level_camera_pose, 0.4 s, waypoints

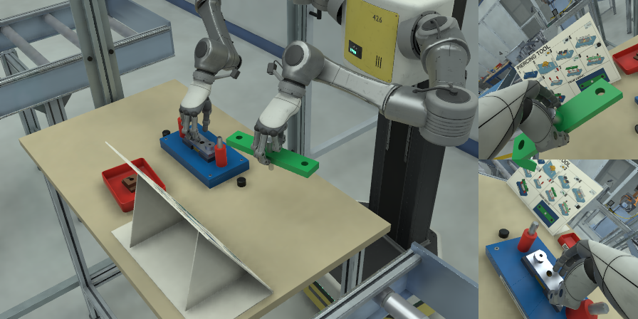R -165 908 1377, 0 100 0, -53 0 -85, 37, tips 14 24 134, 26 76 135, 7 76 135, -11 43 71. L 34 789 1096, 0 100 0, 63 0 78, 41, tips 14 -21 134, 26 -78 135, 6 -78 135, -11 -47 60. Base. Camera 986, -3 59 81, 100 5 0
R459727594500600500447500415037t500500500i500500500m500500500r500500500 L508697524500600500563500578041t500500500i500500500m500500500r500500500 B500500500

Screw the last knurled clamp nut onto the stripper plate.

R448727598500600500447500415035t500502500i500501501 L508697524500600500563500578027t502456484i497523493m500522491r500501500 B500500501
